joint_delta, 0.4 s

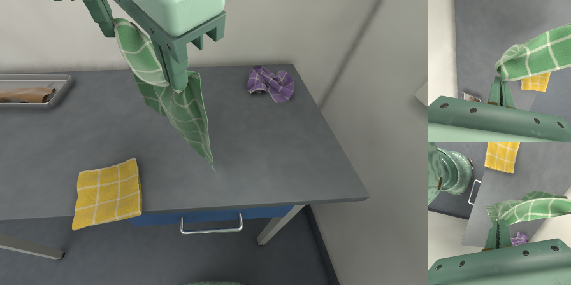R joints 138 6 -87 101 150 -109 0, 368 47 1189, 26 2 -97, 73 65 21, 3. L joints 120 36 -80 94 144 -132 19, 524 182 1182, 25 2 -97, -97 -2 -25, 2. Torso joints 294. Base. Head 0 52. Camera 159 0 1323, 62 0 -79, 0 -100 0

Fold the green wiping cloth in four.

R536420475433506545605503 L464487539460481463358498 B500500500 E500500
